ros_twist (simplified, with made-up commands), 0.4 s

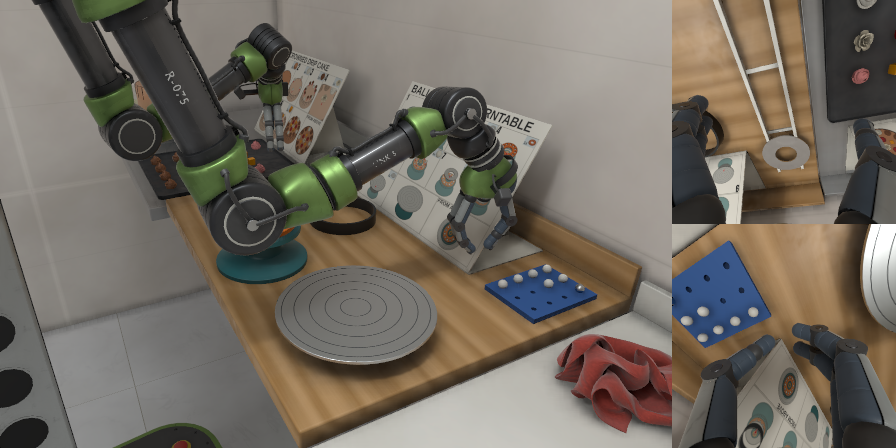R 589 -334 97, -1 1 -100, -89 46 1, 19, tips 0 -19 146, 12 17 146, -12 17 147. L 533 281 131, 0 -1 -100, 42 91 -1, 126, tips 0 86 139, 12 -85 140, -12 -85 140. Base. Camera -58 -837 522, 51 73 -45, 82 -57 0

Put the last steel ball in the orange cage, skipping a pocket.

right_twist: {linear: {x: 0.175, y: -0.160, z: -0.040}, angular: {x: 0.00, y: 0.00, z: -0.05}}
right_gripper: {position: 0.018}
right_thumb: {thumb_x: 0.000, thumb_y: 0.000, thumb_z: 0.000}
right_index: {index_x: 0.000, index_y: 0.000, index_z: 0.000}
right_middle: {middle_x: 0.000, middle_y: 0.000, middle_z: 0.000}
left_twist: {linear: {x: 0.001, y: -0.001, z: 0.000}, angular: {x: 0.00, y: 0.00, z: 0.00}}
left_gripper: {position: 0.126}
left_thumb: {thumb_x: 0.000, thumb_y: 0.000, thumb_z: 0.000}
left_index: {index_x: 0.000, index_y: 0.000, index_z: 0.000}
left_middle: {middle_x: 0.000, middle_y: 0.000, middle_z: 0.000}
cmd_vel: {linear: {x: 0.000, y: 0.000}, angular: {z: 0.000}}
